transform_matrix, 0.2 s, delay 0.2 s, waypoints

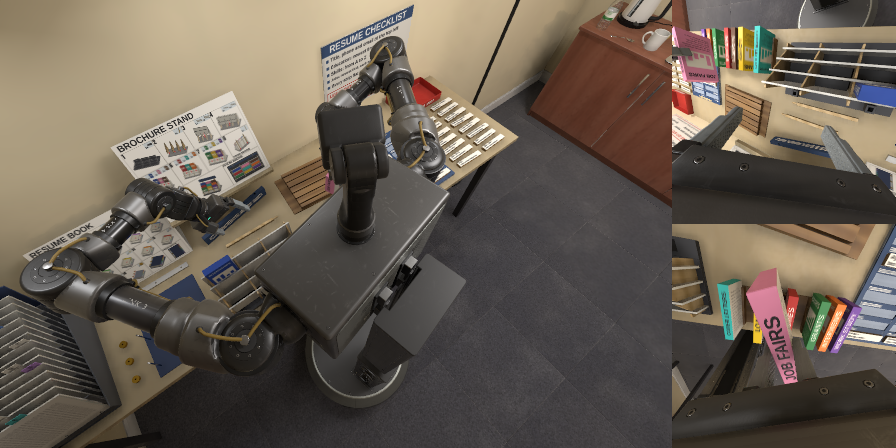R 326 -301 261, -17 1 -99, 17 -98 -4, 24. L 482 73 333, -15 -46 -87, 28 83 -49, 110. Base. Camera -107 215 1184, 34 -35 -87, -76 -65 -3
right matrix: 0.970 0.174 -0.167 0.326 0.178 -0.984 0.008 -0.301 -0.163 -0.038 -0.986 0.261; gripper: 0.024
left matrix: -0.947 0.283 -0.152 0.482 0.321 0.826 -0.463 0.073 -0.006 -0.487 -0.873 0.333; gripper: 0.110
base: 0.000 0.000 0.000

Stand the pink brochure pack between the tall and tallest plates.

right matrix: 0.796 0.599 -0.084 0.398 0.603 -0.797 0.034 -0.249 -0.046 -0.078 -0.996 0.338; gripper: 0.000
left matrix: -0.893 0.207 -0.399 0.503 0.447 0.510 -0.735 -0.045 0.051 -0.835 -0.548 0.362
